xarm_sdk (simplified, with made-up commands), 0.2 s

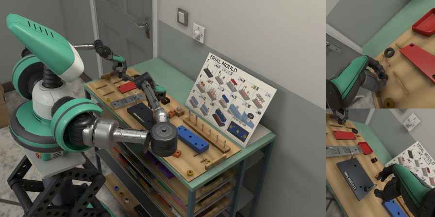R 465 -78 144, 2 0 -100, 91 42 2, 29, tips 15 25 124, 24 69 125, 7 70 126, -10 40 66, -22 39 59. L 571 396 36, -1 -1 -100, -100 9 0, 16, tips 15 -30 124, 24 -61 125, 6 -60 125, -10 -40 61, -21 -39 55. Base. Camera -306 -1141 1121, 49 63 -61, 79 -61 0
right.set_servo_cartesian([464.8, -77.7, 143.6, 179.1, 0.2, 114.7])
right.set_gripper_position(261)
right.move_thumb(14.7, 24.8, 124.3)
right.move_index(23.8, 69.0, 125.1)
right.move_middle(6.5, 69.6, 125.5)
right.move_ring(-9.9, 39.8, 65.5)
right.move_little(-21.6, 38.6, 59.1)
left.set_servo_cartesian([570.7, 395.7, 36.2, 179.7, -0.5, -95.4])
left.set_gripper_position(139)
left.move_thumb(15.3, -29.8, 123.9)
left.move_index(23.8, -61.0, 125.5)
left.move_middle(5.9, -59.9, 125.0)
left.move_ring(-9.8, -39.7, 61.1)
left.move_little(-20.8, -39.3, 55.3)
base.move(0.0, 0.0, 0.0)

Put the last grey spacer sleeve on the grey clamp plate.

right.set_servo_cartesian([480.4, -92.0, 140.3, 179.1, 0.2, 116.2])
right.set_gripper_position(228)
right.move_thumb(14.7, 25.8, 124.3)
right.move_index(23.8, 68.3, 125.1)
right.move_middle(6.5, 67.6, 125.5)
right.move_ring(-9.9, 39.9, 65.9)
right.move_little(-21.3, 38.6, 59.0)
left.set_servo_cartesian([568.8, 389.8, 52.7, 179.8, -0.4, -95.4])
left.set_gripper_position(6)
left.move_thumb(16.3, -41.0, 120.8)
left.move_index(23.0, -54.1, 123.5)
left.move_middle(5.7, -54.1, 122.9)
left.move_ring(-9.9, -39.8, 58.9)
left.move_little(-20.7, -39.3, 53.8)
